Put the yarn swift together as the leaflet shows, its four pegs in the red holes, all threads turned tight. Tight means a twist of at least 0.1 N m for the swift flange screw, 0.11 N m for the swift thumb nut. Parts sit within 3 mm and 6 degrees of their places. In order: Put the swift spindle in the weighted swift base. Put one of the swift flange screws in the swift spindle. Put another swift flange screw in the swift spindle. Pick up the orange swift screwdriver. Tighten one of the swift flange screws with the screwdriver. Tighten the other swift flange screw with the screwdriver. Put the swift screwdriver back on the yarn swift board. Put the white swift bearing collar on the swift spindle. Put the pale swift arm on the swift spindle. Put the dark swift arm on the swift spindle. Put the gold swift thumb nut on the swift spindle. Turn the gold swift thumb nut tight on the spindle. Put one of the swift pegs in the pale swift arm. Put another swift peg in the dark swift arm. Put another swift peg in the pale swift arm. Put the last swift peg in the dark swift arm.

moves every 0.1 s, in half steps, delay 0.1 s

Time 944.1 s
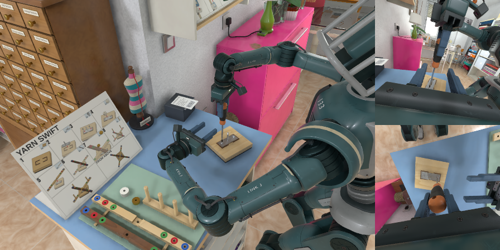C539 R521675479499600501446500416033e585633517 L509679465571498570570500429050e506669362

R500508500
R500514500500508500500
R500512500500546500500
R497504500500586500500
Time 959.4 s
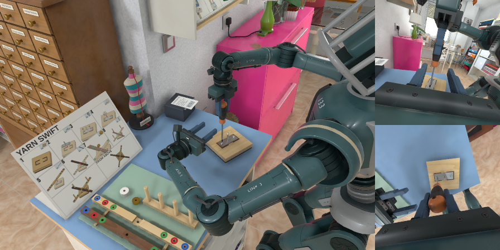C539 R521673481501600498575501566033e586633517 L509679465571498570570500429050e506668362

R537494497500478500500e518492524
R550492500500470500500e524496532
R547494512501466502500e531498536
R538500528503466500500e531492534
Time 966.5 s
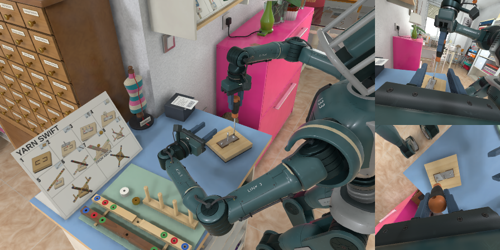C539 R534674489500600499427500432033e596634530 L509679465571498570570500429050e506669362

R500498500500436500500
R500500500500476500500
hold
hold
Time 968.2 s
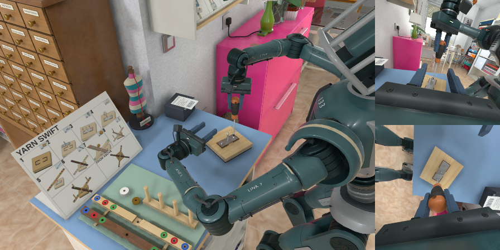C539 R534676489499600499408500539033e597631530 L509679465571498570570500429050e506668362

R502506499499612498500
R502506499499614498500
R502506499499612498500
R502506499497610500500
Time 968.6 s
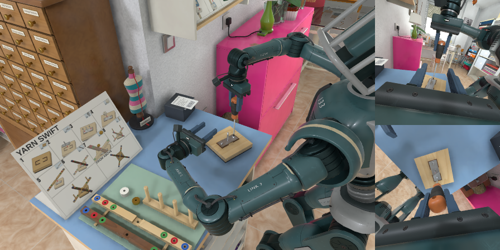C539 R534676490499600500456500590033e597630530 L509679465571498570570500429050e506668362

R502506499497612500500e504490502
R502506499499612498500
R500506497499614498500
R500506497499612498500
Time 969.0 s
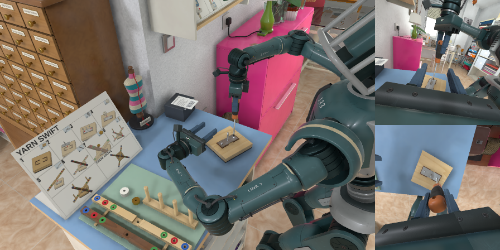C539 R535676490499600500535500594033e598628530 L509679465571498570570500429050e506668362

R502506499499610498500
R502506499497612500500
R502506499499612498500
R499506498499612498500
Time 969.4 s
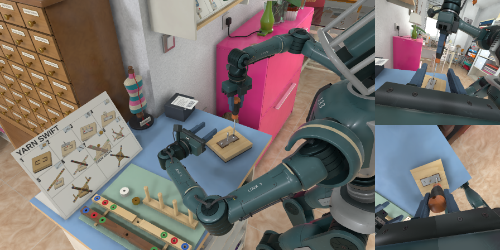C539 R535676490499600500596501529033e598626530 L509679465571498570570500429050e506668362

R499506498499612498500
R500506497500612500500
R500504497500604500500
R500496500500568500500
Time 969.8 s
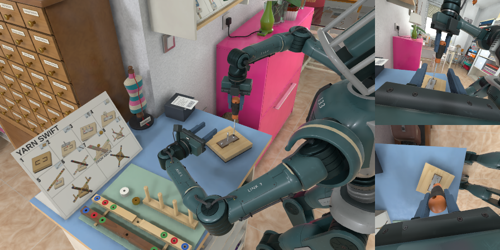C539 R535676489500600500587500451033e598623529 L509679465571498570570500429050e506668362

R500488500499520498500
R500488500500460500500
R500494500500414500500
R500500500500392500500
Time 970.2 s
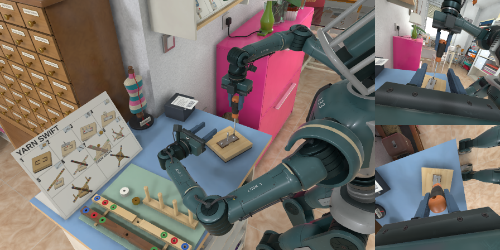C539 R535674489500600500588500452033e598623529 L509679465571498570570500429050e506668362

R500500500498390501500
R500498500498388501500
R500498503501390502500
R498500501501390502500
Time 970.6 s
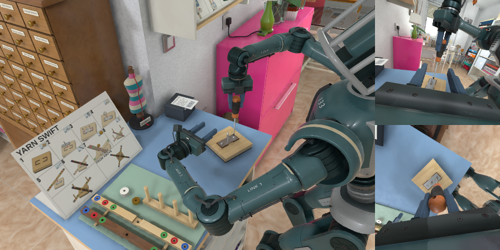C539 R535674489500600499598500521033e598625530 L509679465571498570570500429050e506668362

R500500500498388501500
R500500500498388501500
R500500500500388500500
R500500500500390500500
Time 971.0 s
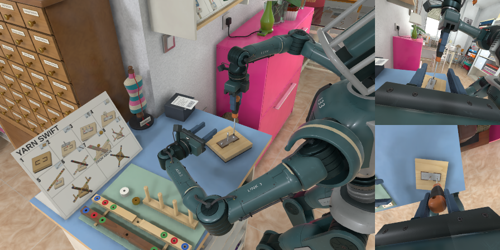C539 R534674489499600499552501586033e598628530 L509679465571498570570500429050e506668362

R499500498498390501500
R498500501500390503500
R498500501501388502500
R500500500500388500500
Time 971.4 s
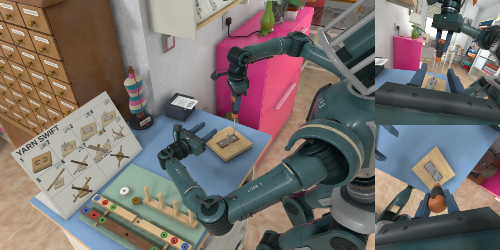C539 R534674490499600499464501593033e598630530 L509679465571498570570500429050e506668362

R500500497500388500500
R499498498498388501500
R500498500500390500500
R500500500500390500500
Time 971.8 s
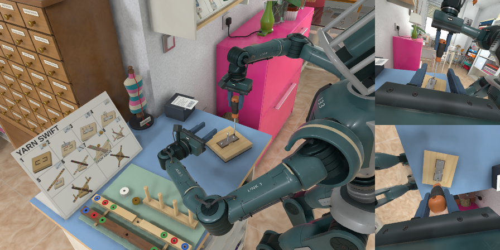C539 R534674489500600498407500537033e597632530 L509679465571498570570500429050e506668362

R499500498500390500500
R499500498498388501500
R502500499498390501500
R503500500500390500500
